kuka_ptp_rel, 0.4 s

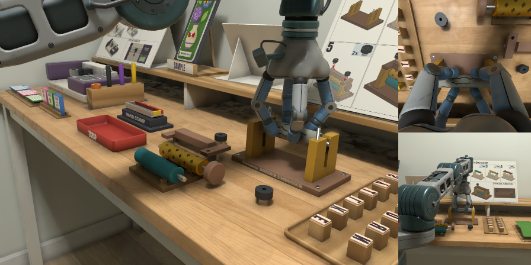R joints 66 -45 66 25 -36 90 -27, 632 -304 82, 0 0 -100, 75 66 0, 42, tips 0 -31 156, 30 0 157, 0 30 157, -30 0 157. Torso joints 521. Base. Camera 87 -639 280, 65 69 -32, 73 -69 1

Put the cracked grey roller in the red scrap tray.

PTP_REL {A1 -8.96, A2 9.52, A3 -15.35, A4 15.42, A5 3.83, A6 -0.09, A7 -4.40}
GRIP(27.2)
